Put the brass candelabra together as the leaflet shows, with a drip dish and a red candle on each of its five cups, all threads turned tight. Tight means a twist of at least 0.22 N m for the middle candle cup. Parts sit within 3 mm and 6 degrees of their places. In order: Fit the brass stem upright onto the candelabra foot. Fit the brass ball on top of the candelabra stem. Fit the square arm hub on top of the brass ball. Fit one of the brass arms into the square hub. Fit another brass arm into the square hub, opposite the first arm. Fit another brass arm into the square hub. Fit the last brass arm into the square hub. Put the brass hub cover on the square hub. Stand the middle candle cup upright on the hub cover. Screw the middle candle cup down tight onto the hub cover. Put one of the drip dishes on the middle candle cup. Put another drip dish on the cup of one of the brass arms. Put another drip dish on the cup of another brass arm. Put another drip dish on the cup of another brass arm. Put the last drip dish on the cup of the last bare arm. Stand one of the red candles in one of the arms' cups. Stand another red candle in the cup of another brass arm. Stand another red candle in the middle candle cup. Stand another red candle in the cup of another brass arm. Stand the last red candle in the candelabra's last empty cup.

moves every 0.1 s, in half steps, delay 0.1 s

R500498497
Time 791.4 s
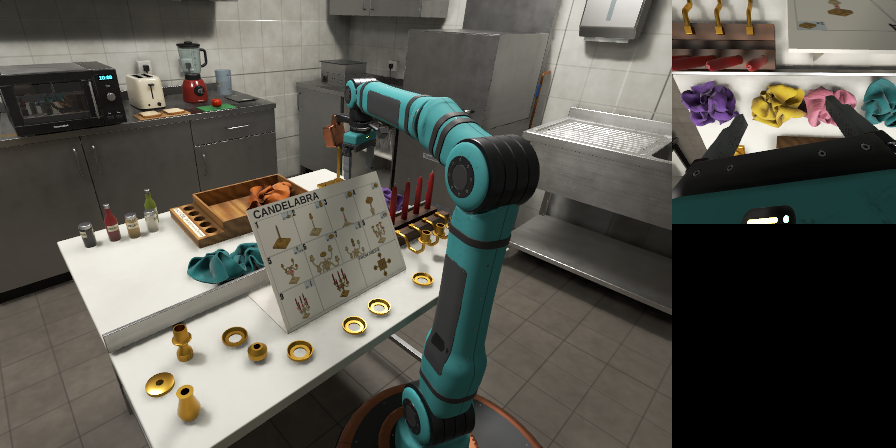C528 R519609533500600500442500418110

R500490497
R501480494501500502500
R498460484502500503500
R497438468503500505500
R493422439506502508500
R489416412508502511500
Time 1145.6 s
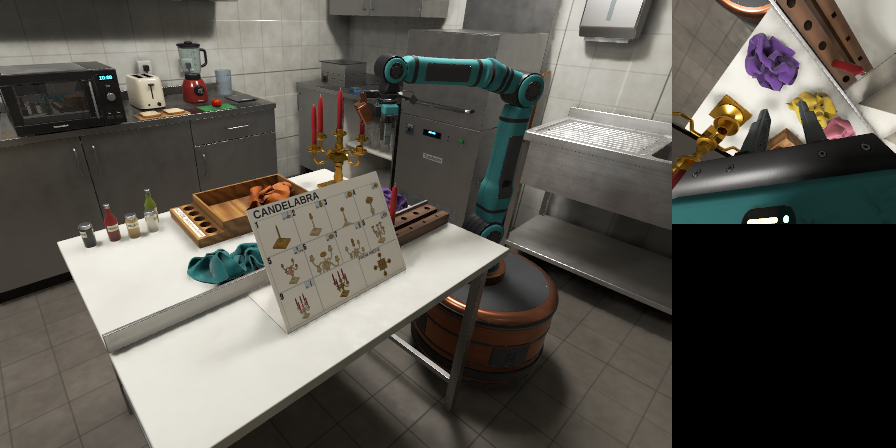C528 R544599578500600501517501401040

R527558361
R526558368
R523558384
R519552412
R513544445
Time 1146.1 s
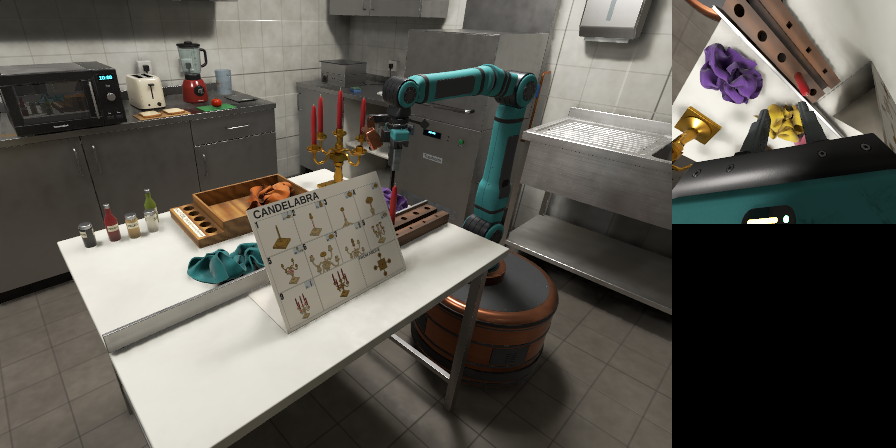C528 R549612550500600501517501401040

R507532473
hold
R503504496
hold
hold
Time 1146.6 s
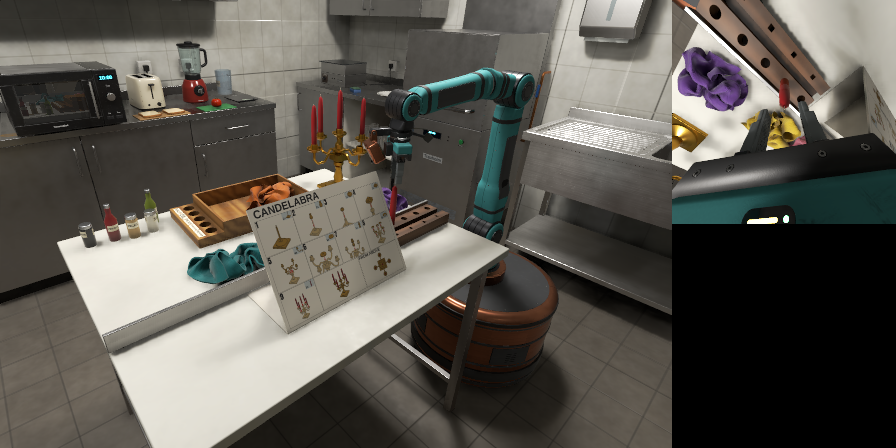C528 R550618543500600501517501401040

R502510500
R502526500
R502544500
R502554500
R502554500
R504552501
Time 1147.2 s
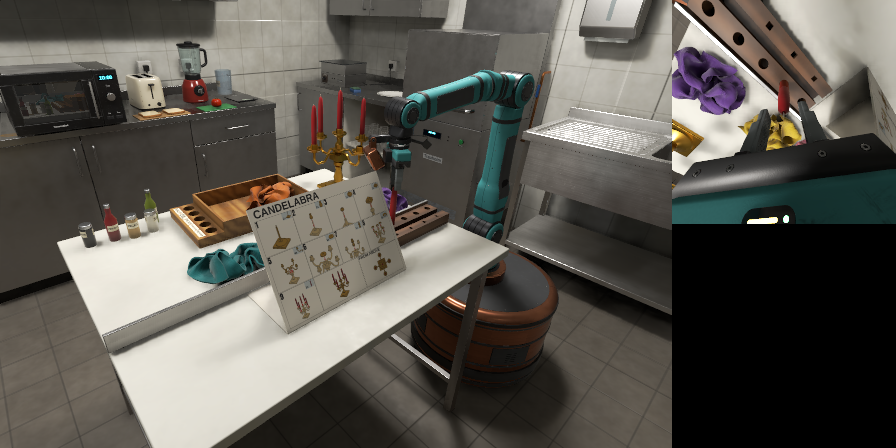C528 R550625543500600500517500401040

R502544500
R504538501
R502522500
hold
hold
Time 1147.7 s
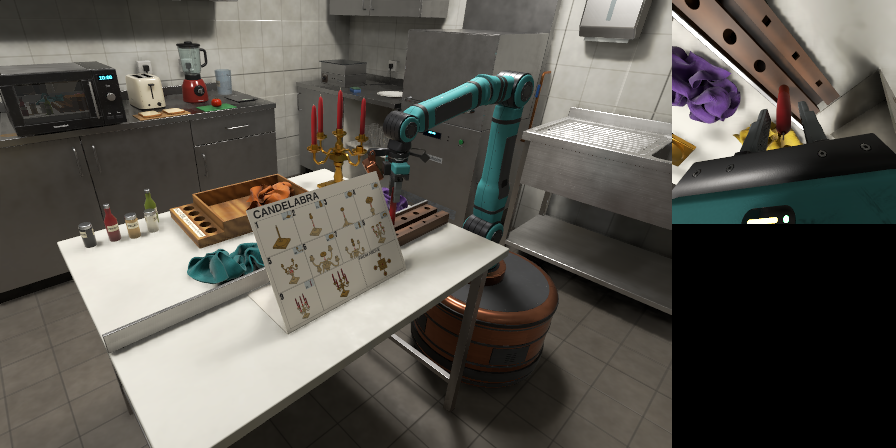C528 R550634543500600501517500401040

hold
R502498500500500500460
hold
hold
hold
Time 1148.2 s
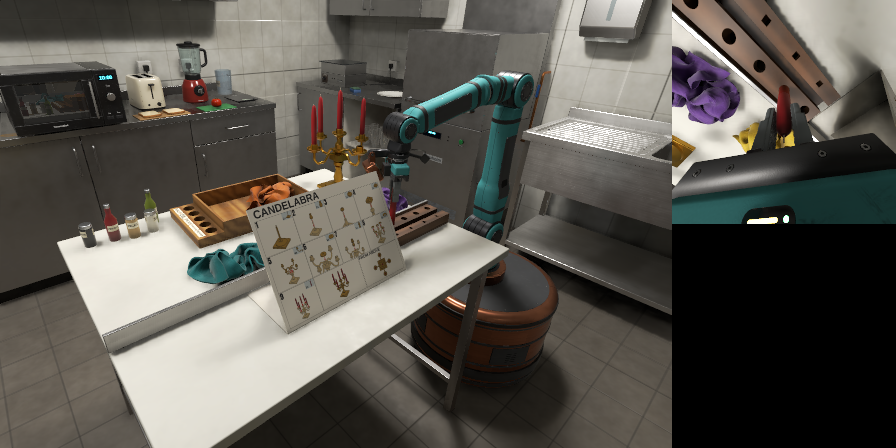C528 R550635543500600500517500401020

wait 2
R504492501
R504480501
R504464501
R502450500
R502446500
R502450498
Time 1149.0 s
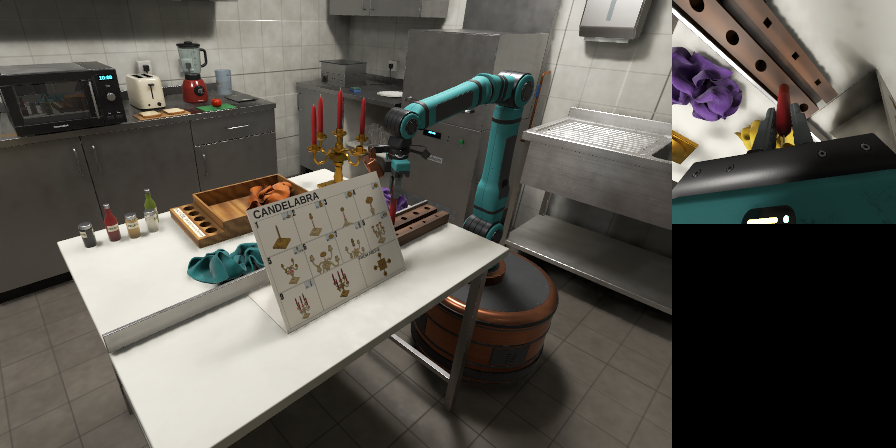C528 R550630543500600500517500401020

R504464501
R502478500
hold
hold
R504496501
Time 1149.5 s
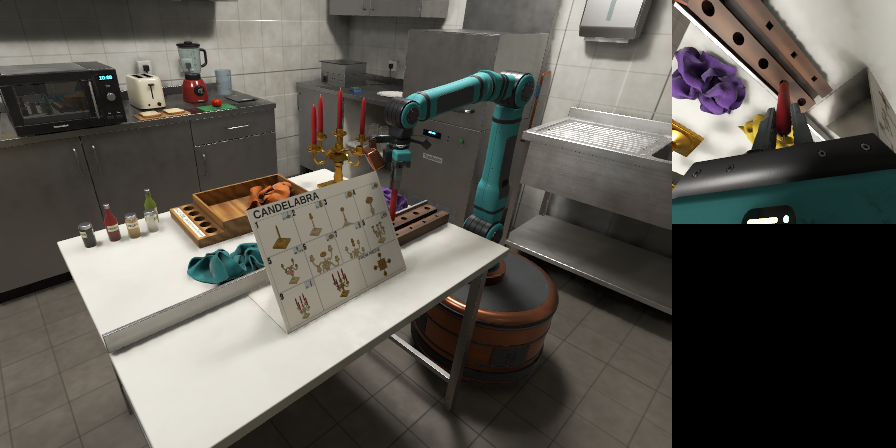C528 R550624543500600500517500401020

hold
hold
hold
R502488502
R499474506
R494454523
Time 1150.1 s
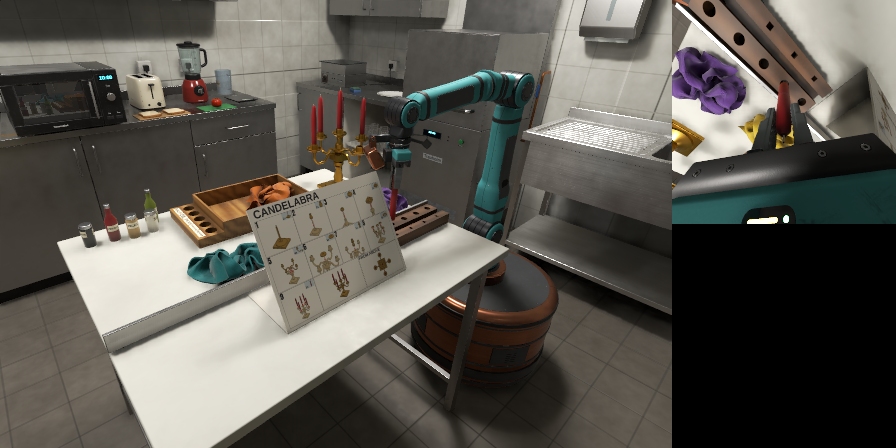C528 R550623543500600501517500401020

R487436544
R480422572
R472416593
R466418610
R462422617
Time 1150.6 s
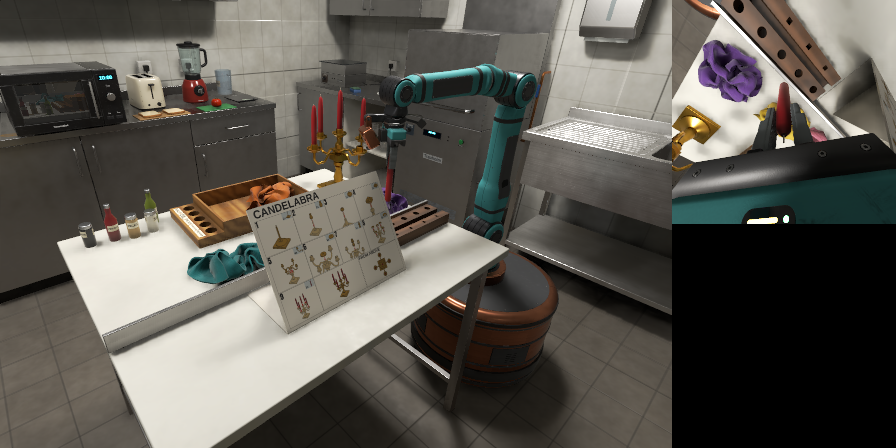C528 R546609556500600500517500401020

R462426621
R461428623
R461430627
R461432627
R458434629
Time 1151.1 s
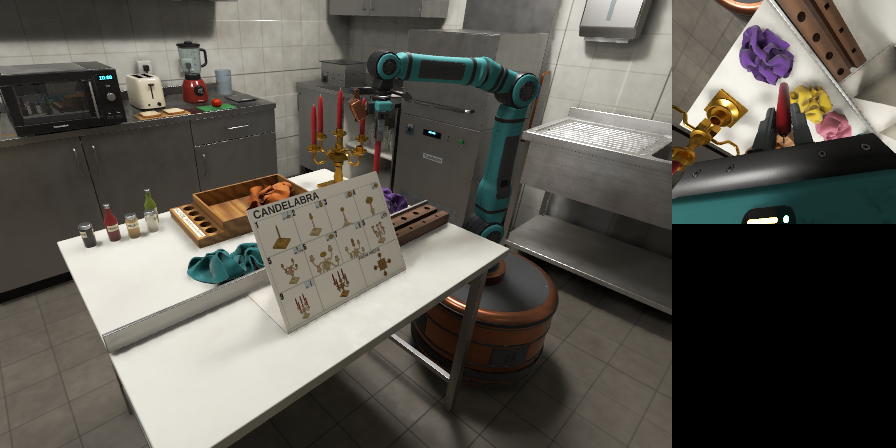C528 R537594581500600500517500401020

R459436627
R461440627
R462444621
R468456604
R474468583
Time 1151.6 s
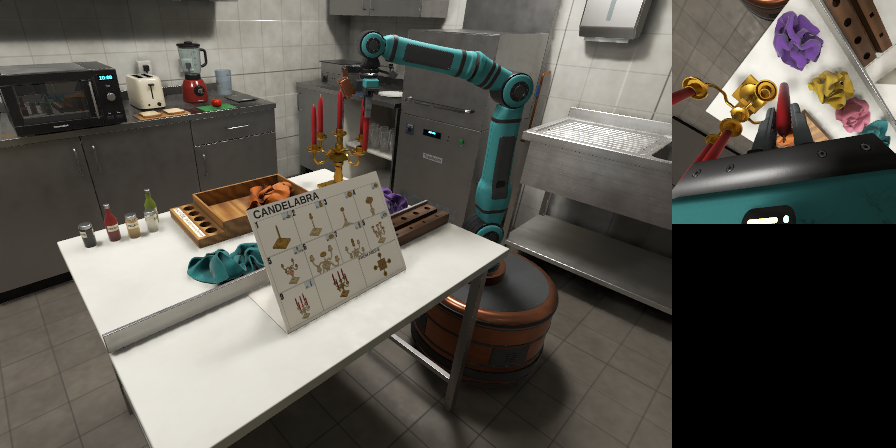C528 R528581607500600500516500401020

R485490554
R491504529
R498508512500500502500
hold
hold
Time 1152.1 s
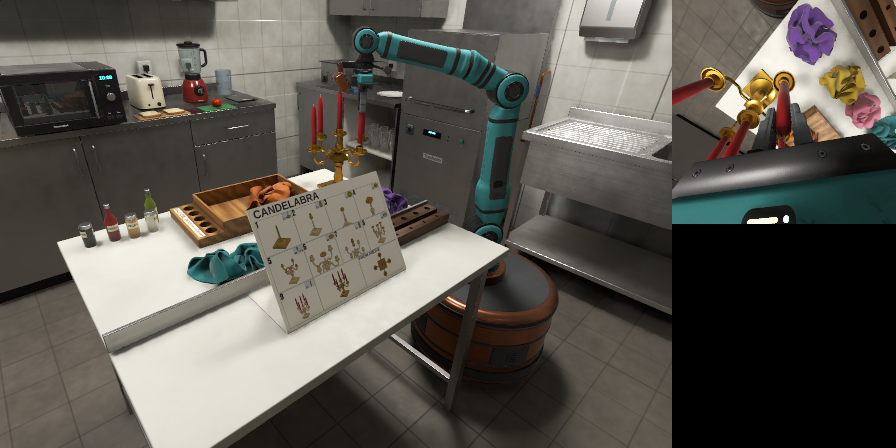C528 R525580616500600500517500401020

hold
R504498501
R504500501
R504504501
R504506501
R504508501
R504510501
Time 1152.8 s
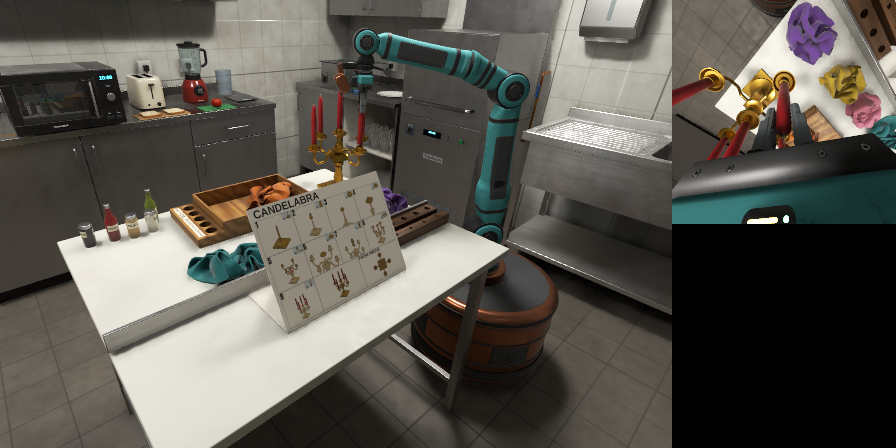C528 R525581617500600500516500401020

R502510500
R502512500
R502512500
R504512501
R504510501
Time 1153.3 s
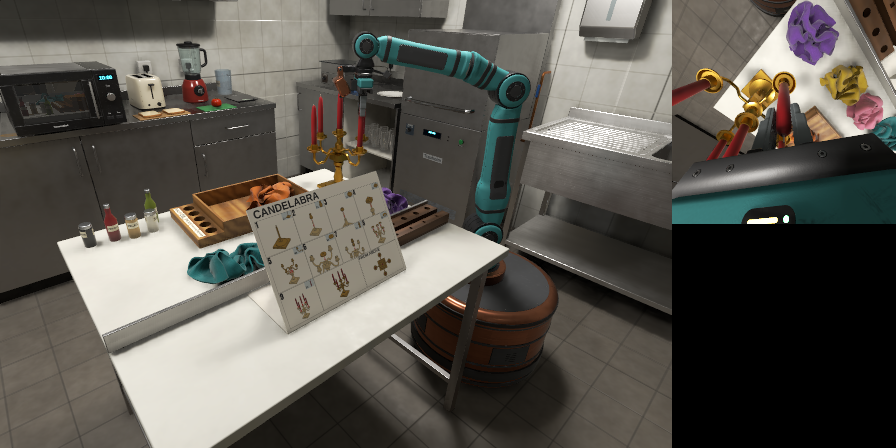C528 R525584617500600500516500401020

R504510501
R502510500
R502510500
R502510500
R504512501
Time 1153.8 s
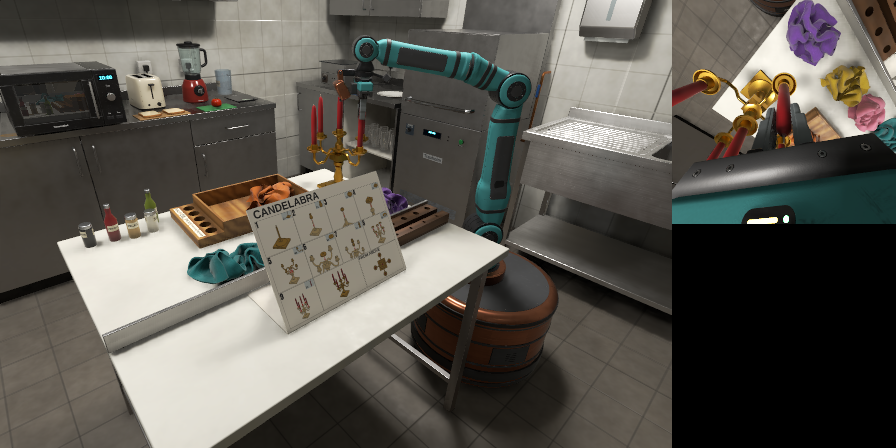C528 R525587617500600500516500401020

R504510501
R504506501
hold
hold
R502500500500500500520
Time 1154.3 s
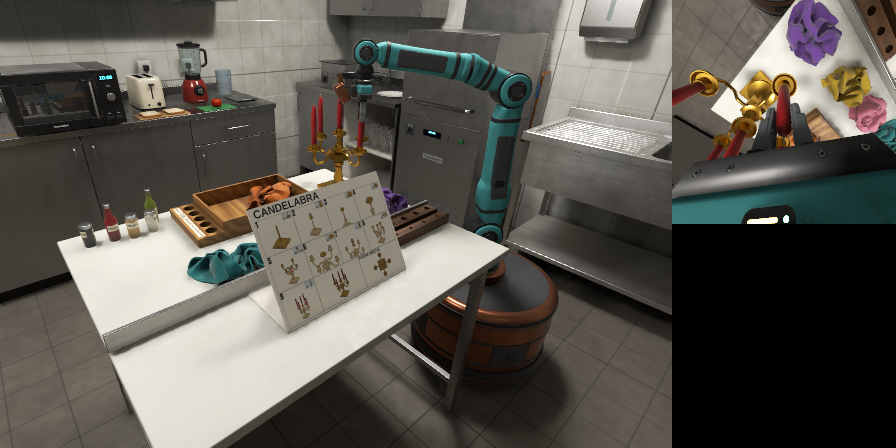C528 R525589617500600500516500401020

hold
hold
hold
R504490501
R504478501
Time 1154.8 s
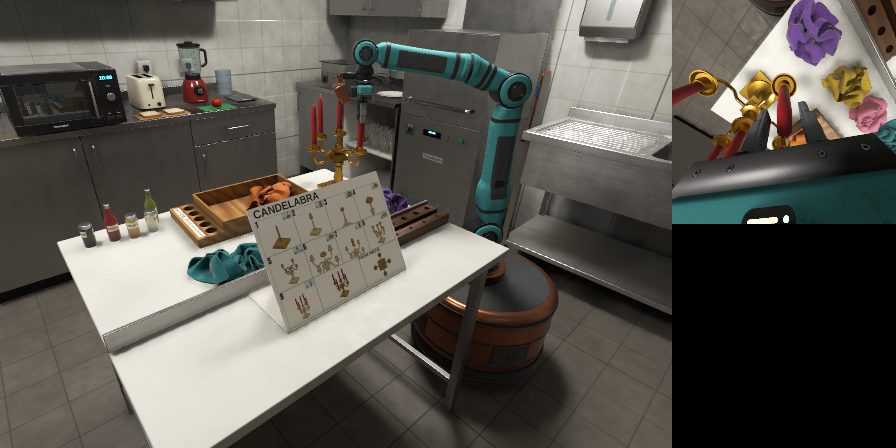C528 R525589617500600500516500401040

R504456501
R504436501
R512430504499500504500
R529438509499504508500
R554452519498510522500
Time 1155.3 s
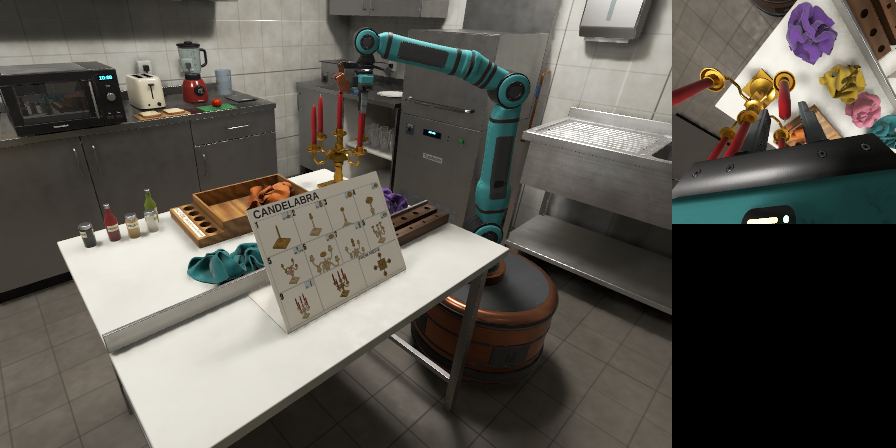C528 R525579617499600500516500401040

R582462529496518540500
R600468539496524554500
R606470542497528562500
R603474542499530566500
R603476544502528564500
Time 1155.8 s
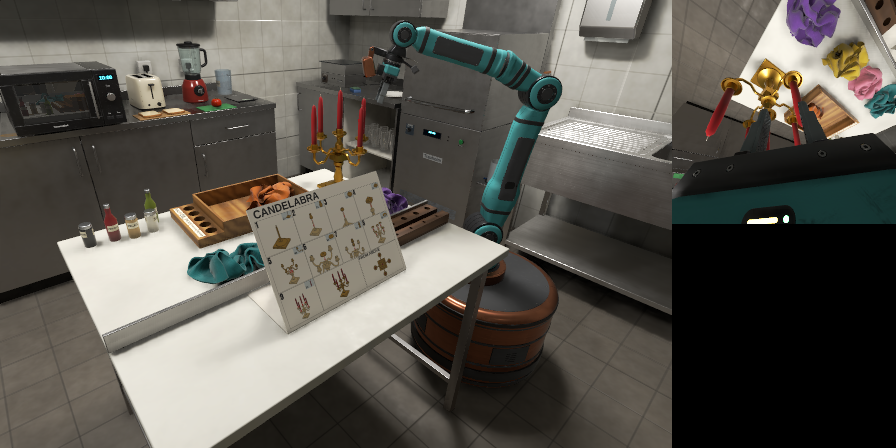C528 R543572624468595500501500400040

R604476543503526560500
R592480539504520546500
R571486528505514532500
R542492517
hold
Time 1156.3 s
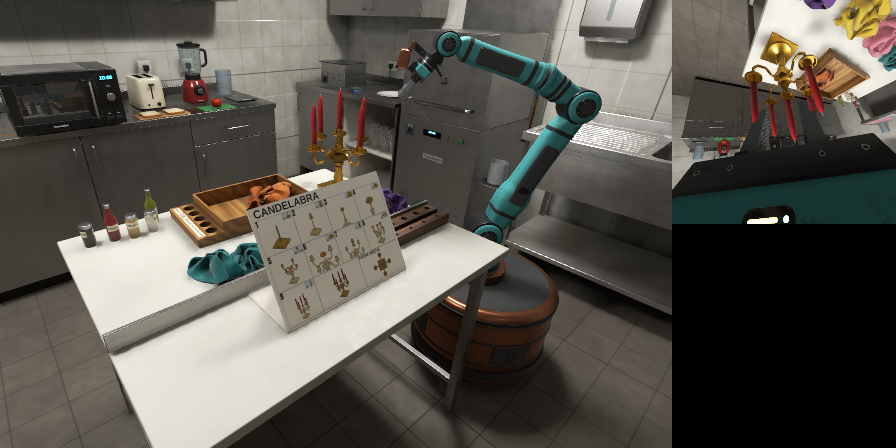C528 R561568632438578509486500401040

hold
hold
hold
hold
hold
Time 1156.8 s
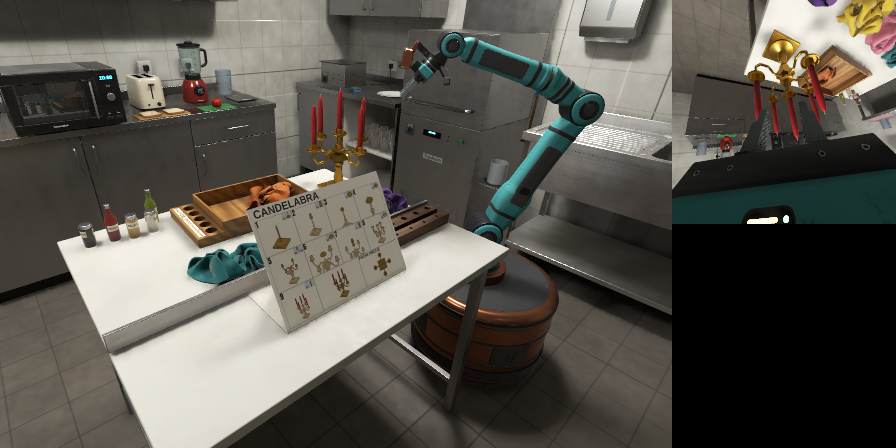C528 R563568632437577510485500401040

hold
R500498498
hold
hold
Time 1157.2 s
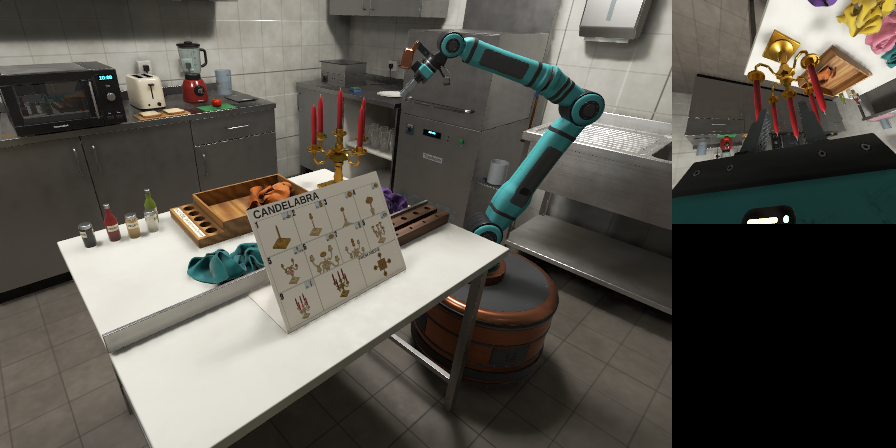C528 R563568632437577510485500401040

R500500498
done
